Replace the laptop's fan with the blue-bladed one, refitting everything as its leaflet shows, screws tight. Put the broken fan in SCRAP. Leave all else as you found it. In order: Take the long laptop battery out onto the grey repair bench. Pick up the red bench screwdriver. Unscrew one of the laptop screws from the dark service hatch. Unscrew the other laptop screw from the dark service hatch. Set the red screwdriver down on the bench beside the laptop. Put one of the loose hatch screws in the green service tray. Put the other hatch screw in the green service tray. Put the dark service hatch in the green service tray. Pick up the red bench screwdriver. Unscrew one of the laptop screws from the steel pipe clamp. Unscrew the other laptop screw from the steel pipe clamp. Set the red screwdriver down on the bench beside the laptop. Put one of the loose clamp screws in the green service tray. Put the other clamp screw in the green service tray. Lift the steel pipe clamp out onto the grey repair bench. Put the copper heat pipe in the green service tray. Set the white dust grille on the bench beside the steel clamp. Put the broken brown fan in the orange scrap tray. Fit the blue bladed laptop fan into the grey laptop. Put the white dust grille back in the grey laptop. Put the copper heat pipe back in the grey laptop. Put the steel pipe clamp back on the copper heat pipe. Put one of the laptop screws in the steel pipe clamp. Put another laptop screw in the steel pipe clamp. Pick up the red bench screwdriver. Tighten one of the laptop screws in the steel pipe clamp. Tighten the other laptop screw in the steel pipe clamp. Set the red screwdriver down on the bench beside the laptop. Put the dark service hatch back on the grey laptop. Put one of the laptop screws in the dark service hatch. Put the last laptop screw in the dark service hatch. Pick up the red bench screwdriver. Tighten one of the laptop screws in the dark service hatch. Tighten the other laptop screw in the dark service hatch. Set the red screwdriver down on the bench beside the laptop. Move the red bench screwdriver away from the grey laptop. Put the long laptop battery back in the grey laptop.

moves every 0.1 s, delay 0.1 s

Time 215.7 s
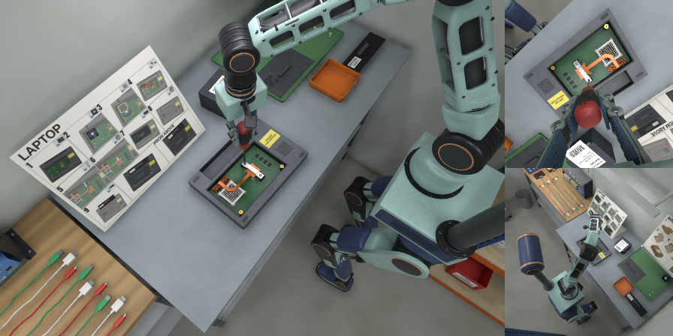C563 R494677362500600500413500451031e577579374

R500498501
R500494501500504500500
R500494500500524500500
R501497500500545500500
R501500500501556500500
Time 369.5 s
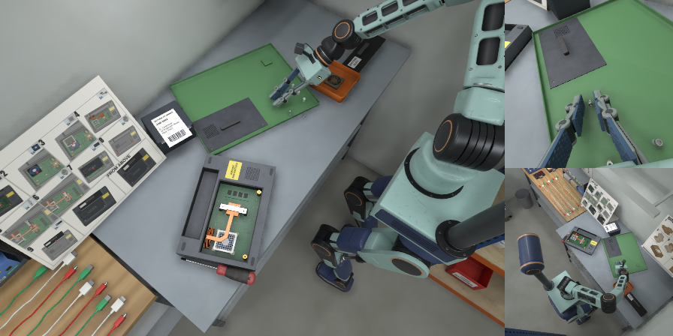C563 R522716423433571478468500595020e634612420

hold
hold
hold
hold
hold
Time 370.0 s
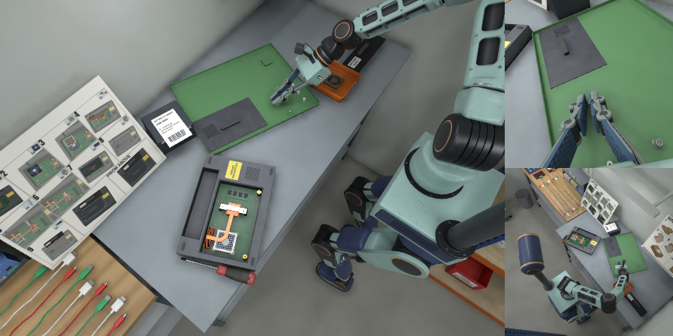C563 R522716423433571478468500595008e634612420

hold
R500491500
R501482501500500499500
R503479504502499494500
R504484508505498488500
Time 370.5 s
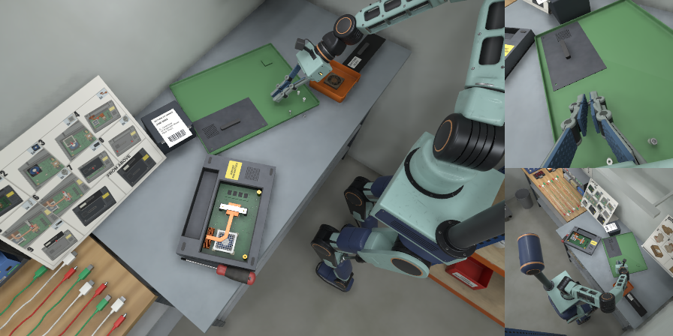C563 R522711423434572478468500595007e635609418

R505491508508497480500
R505496509511496475500
R505498509512496473500
R506499511513496473500
R507499511513496473500
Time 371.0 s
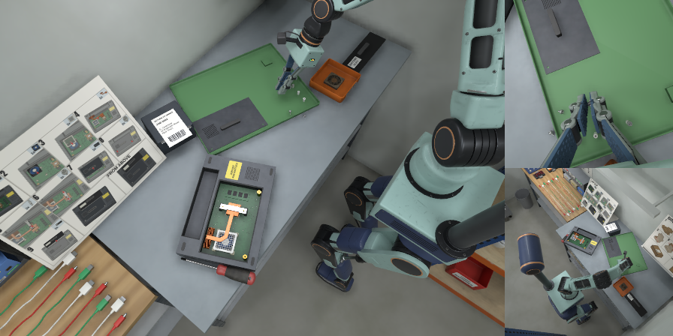C563 R525708428469594488461499592007e609588403

R507500511513497473500
R506501511513497473500
R505501510513496473500
R506502510512496475500
R505504509510497479500
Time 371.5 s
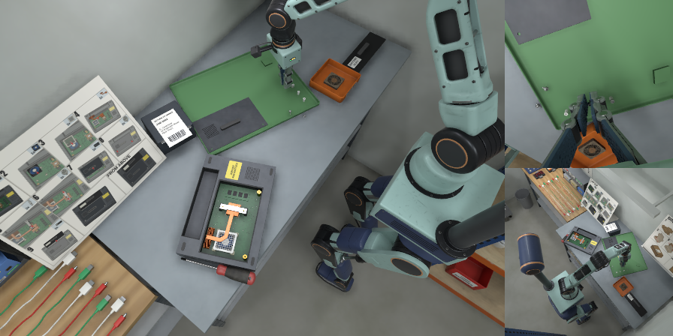C563 R528708433517598510454499589007e581587392

R504509507506498488500
R503513504
R503510502501500499500
hold
hold
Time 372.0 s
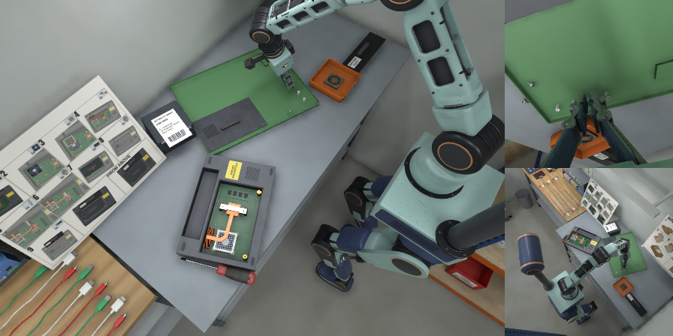C563 R530712436532593517452500588007e570594391

hold
R502501502
R504502503
R506503503
R506502502
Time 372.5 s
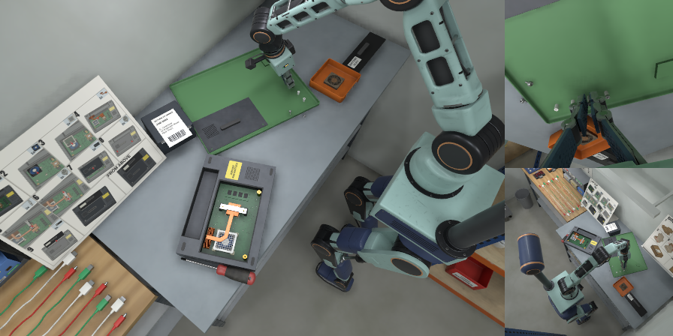C563 R531713437532593517452500588007e570594391

R504501501
hold
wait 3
R500500501
R500501501
R500503500
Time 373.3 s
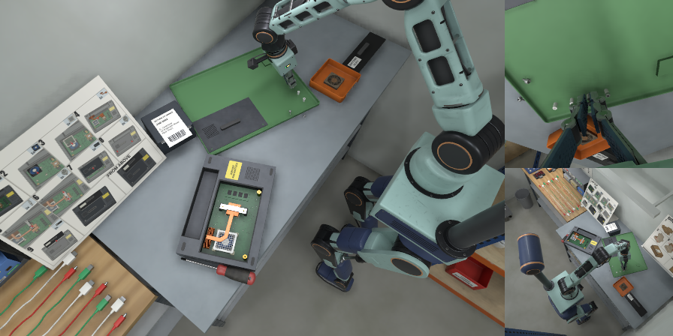C563 R532713437532593517452500588007e571594392

R500505500
R500505500
R500505500
R500505500
R500505500
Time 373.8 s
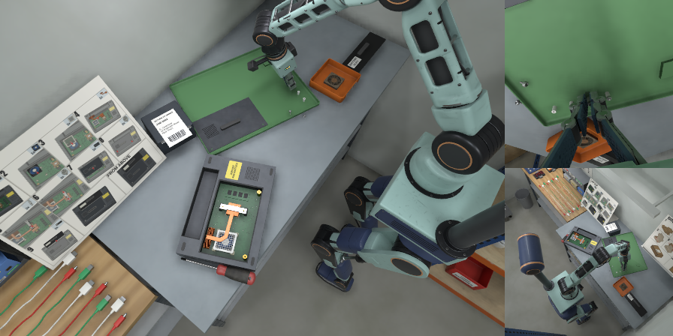C563 R533715437532593517452500588007e570595392

R500500500
hold
hold
hold
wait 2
R500500500500500500514
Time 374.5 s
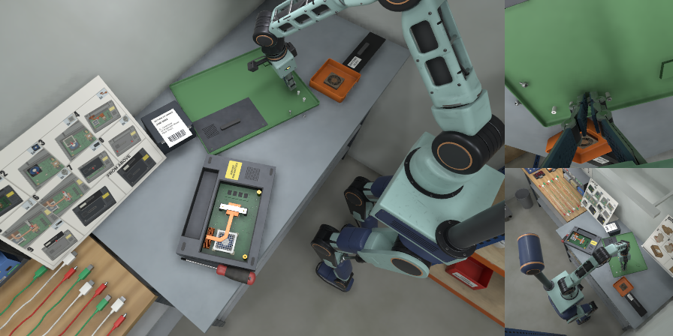C563 R533715437532593517452500588007e570595392

R500500500500500500509
hold
hold
R499499500
R500491500
R500483499499499501500
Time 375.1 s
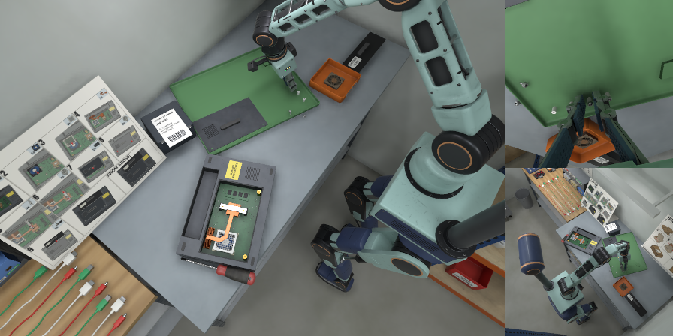C563 R532715437532593517452500588017e570595392

R500483493495491503500
R500489488490483506500
R500495484487477508500
R501499482484473508500
R500501481484472509500
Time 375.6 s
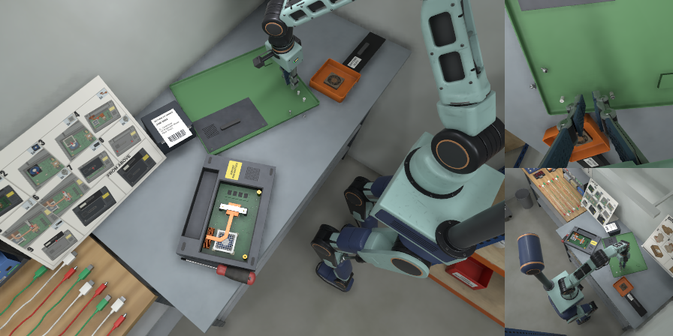C563 R532709433521597511433505574017e580588392

R500502481483472509500
R500502480483472509500
R500502480484472509500
R501502482484472509500
R500502484482473509500
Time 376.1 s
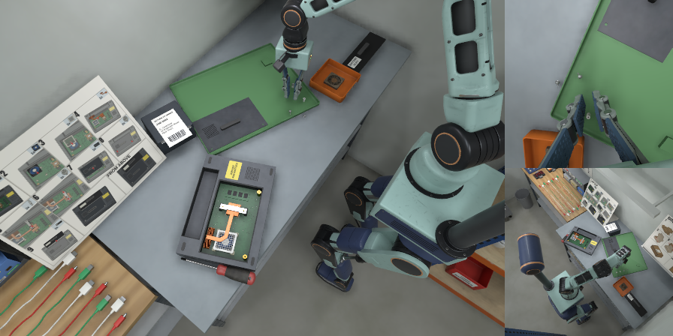C563 R532710422504599489404507528017e594588400

R499504487477482507500
R499506488472491504500
R498506492470497501500
R498506495472500500500
R498506497478501500500
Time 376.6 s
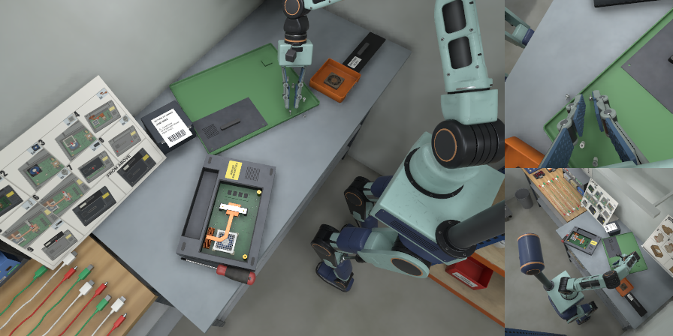C563 R532711415501586448400500498017e600608418

R499504498486500499500
R499502498493500499500
hold
hold
R501500500500500500500
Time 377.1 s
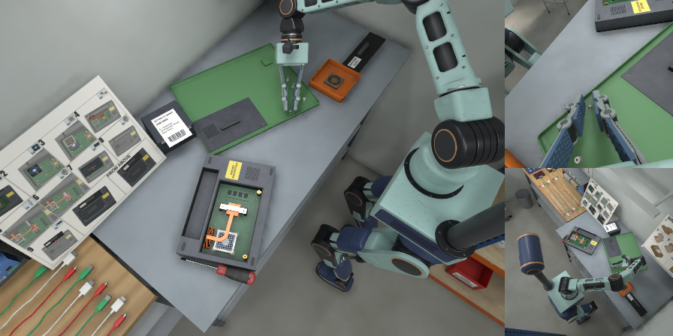C563 R531713414501571429400500499017e598622424

hold
R501502501
R501504501
R501505500
R501504500
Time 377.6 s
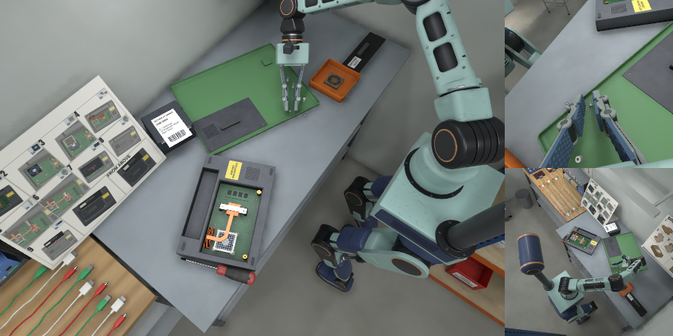C563 R532714414501571429400500499017e598623424

R500504500
R500504500
R500505500
R500505500
R500504500
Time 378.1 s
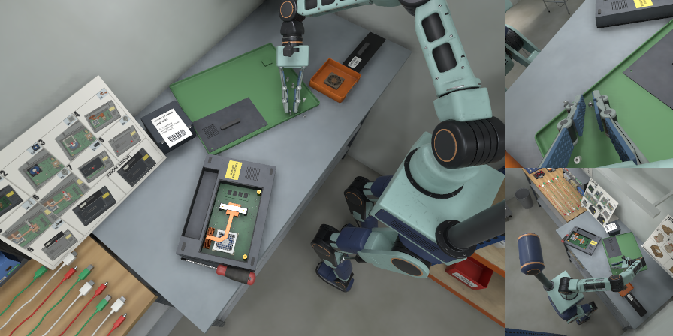C563 R532716414501571429400500499017e598624425

R500500500
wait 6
R499500500500500500483
hold
R500500500
hold
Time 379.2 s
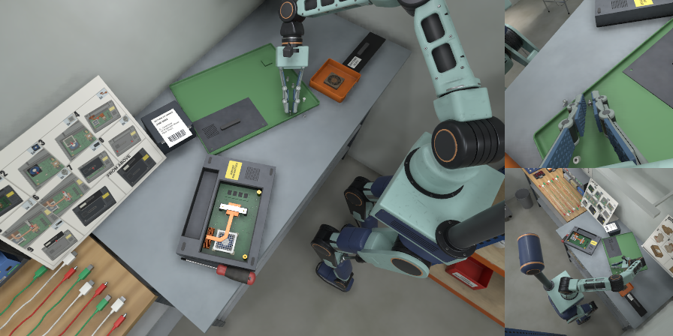C563 R532716414501571429400500499009e598624425

hold
hold
hold
hold
R500492501501500500500
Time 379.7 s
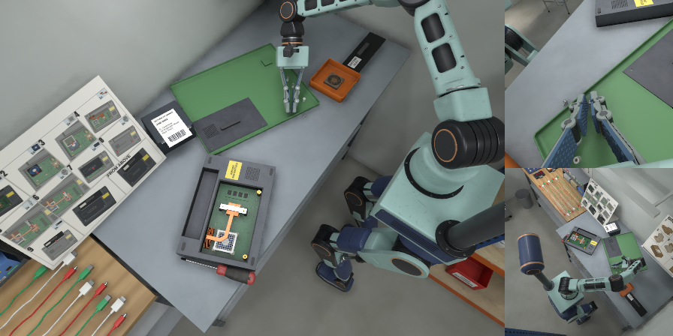C563 R532716414501571429400500499008e598624425

R501485502504502499500
R501486503512506498500
R502492503521510498500
R502494505526512497500
R503494507527513497500
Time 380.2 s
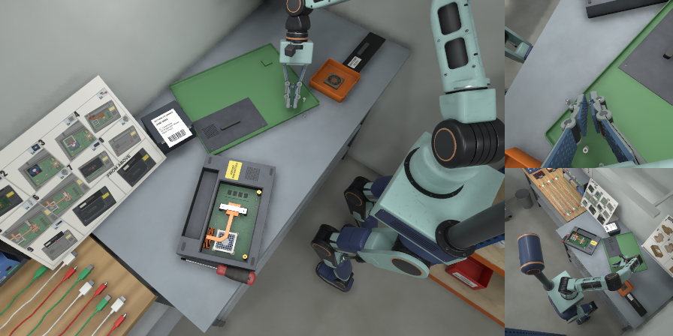C563 R532711416496585447401502510008e601610419

R502495509526515495500
R502496510523517493500
R500497510519520490500
R500498510517523488500
R501498510516524488500
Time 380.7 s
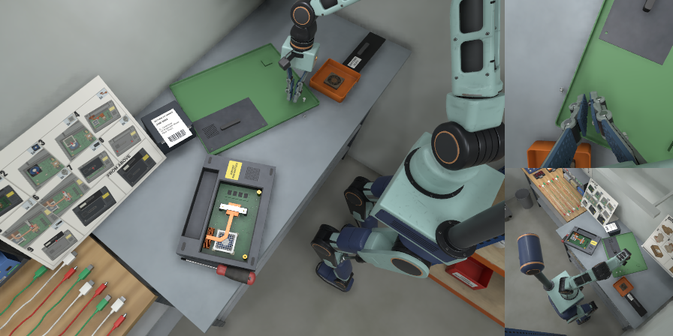C563 R533709421499599488410504543008e597587399

R501497511516524488500
R501498512516524488500
R500499511516524487500
R500500508515523488500
R501501507513521490500
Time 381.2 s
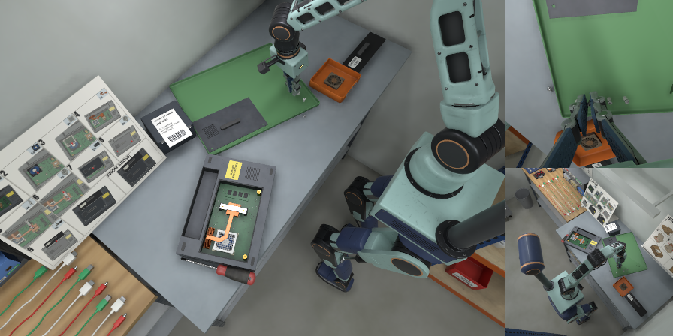C563 R534708426522597512439504579008e581584387

R501507506508512494500
R500512504503504497500
R500509502
hold
R501500500500500501500
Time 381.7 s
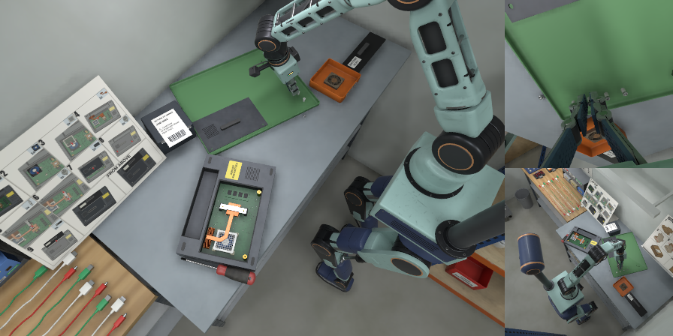C563 R534712429532593517452500588008e571589386

hold
hold
R502501501
R505502502
R506502503
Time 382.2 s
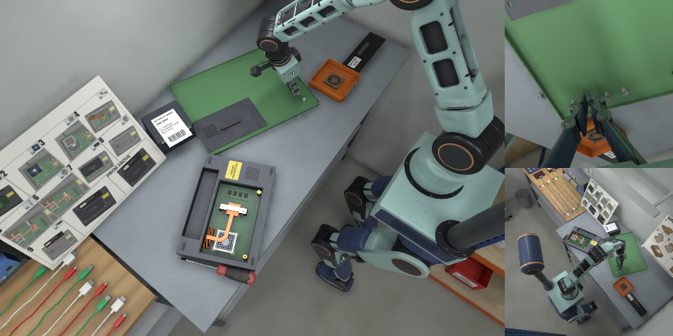C563 R535712429531593517452500588008e572589386

R506502503
hold
hold
R500500500
hold
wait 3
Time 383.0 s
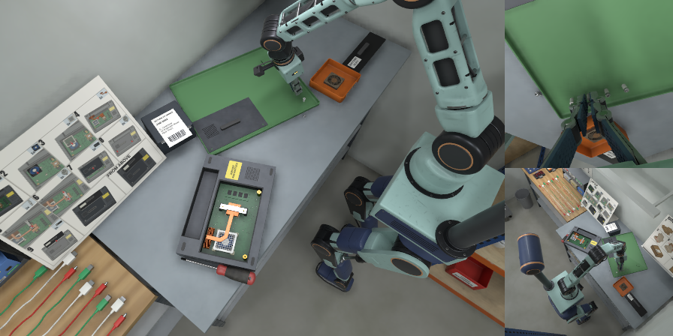C563 R537713430531593517452500588008e572589387

R500502500
R500504500
R500505500
R500505500
R500506500
R500506500
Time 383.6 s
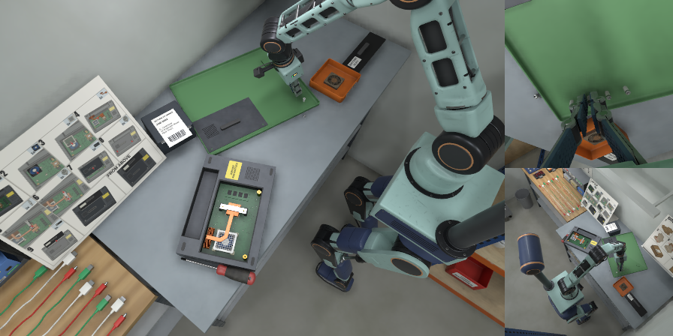C563 R537715430531593517452500588008e572590387

R500505500
R500500500
hold
hold
hold
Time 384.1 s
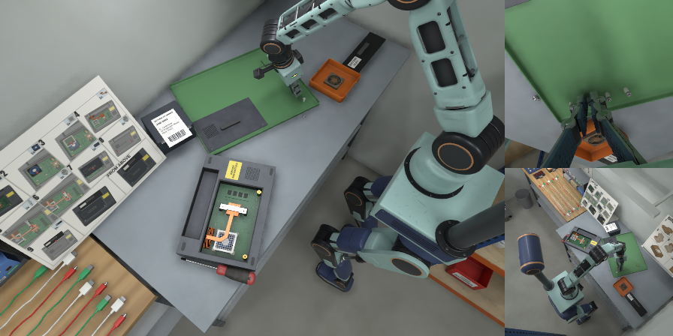C563 R537715430531593517452500588008e571590387

hold
hold
R500500500500500500515
R500500500500500500510
hold
hold
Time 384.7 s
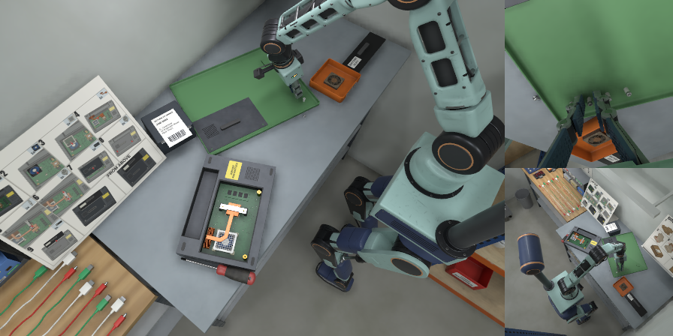C563 R537715430531593517452500588018e571590387

R500496500
R500486500
R507477501499498501504
R524475503497495503500
R541480504494491506500
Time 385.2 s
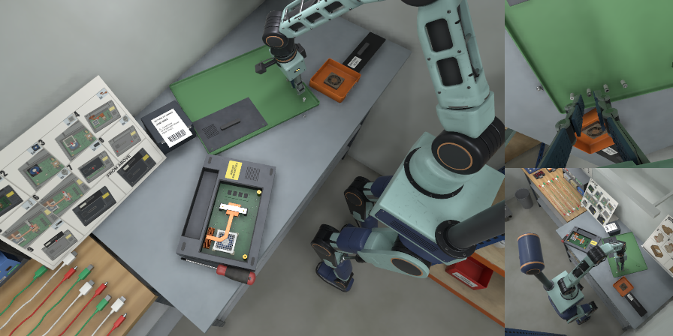C563 R539709430530594517450500587022e574587386

R549490504492488509500
R553497505491486510500
R554500505491486510500
R554500505491486509500
R551501505491485509500
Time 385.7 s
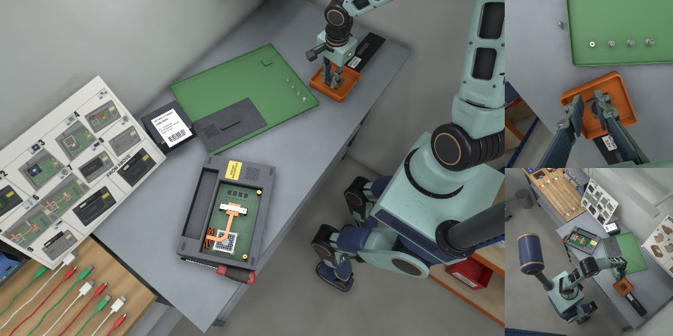C563 R567705433510599508431501572022e600574382

R543504504492487508500
R531508503495493505500
R516508502
R505505501
hold
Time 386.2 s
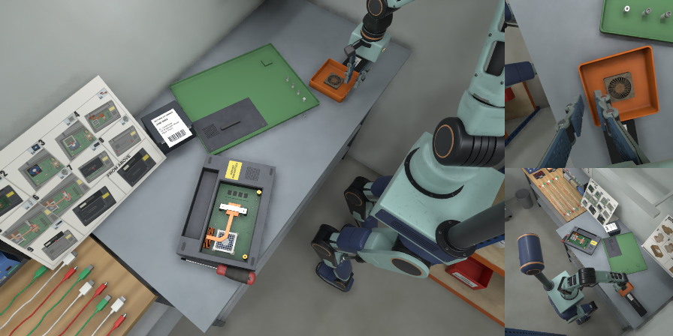C563 R583707434499600500421500561022e615573383

hold
R501507499
R502513498
R502515498
R501513499
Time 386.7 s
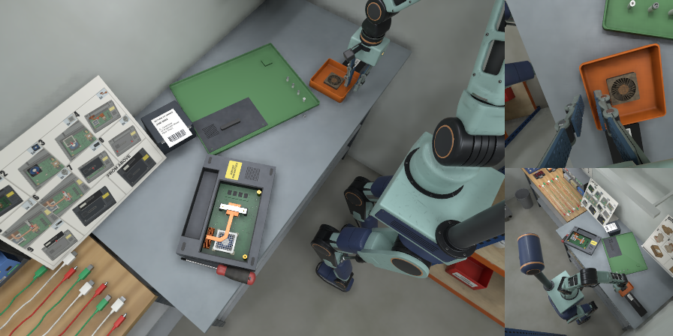C563 R584711434500600500421500561022e615574385

R500508500
hold
hold
R500500500500500500478
hold
hold
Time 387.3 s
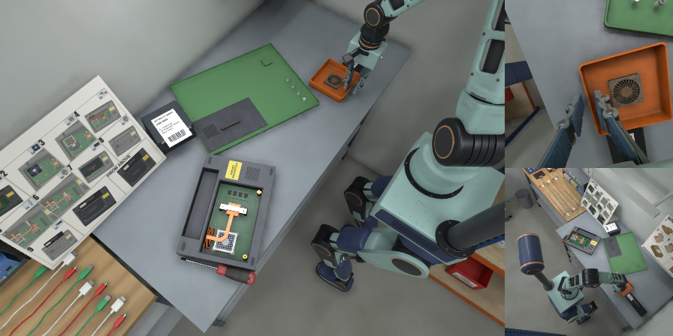C563 R584714434500600500421500561018e614576388

hold
hold
hold
hold
hold
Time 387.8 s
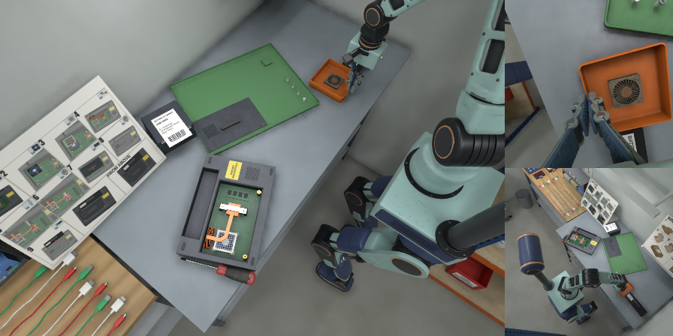C563 R584714434500600500421500561002e614576388

R504500497
R507500494
R509499492
R510499493
R510500493
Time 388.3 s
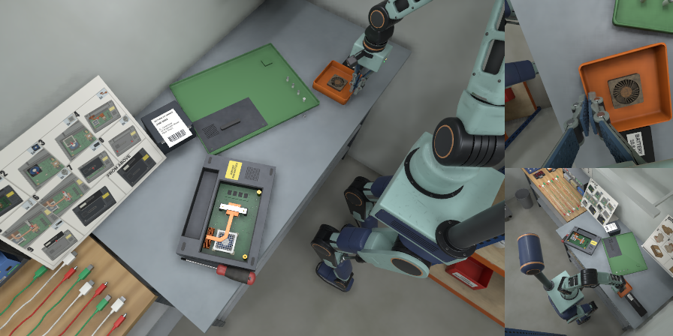C563 R587714431500600500421500561002e615575386

R509500493
R509500493
R508500494
R505500496
hold
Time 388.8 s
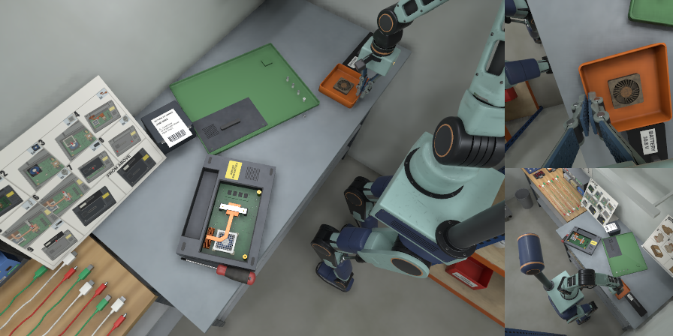C563 R592714428500600500421500561002e617573383

hold
hold
R500500500500500500514
hold
hold
hold
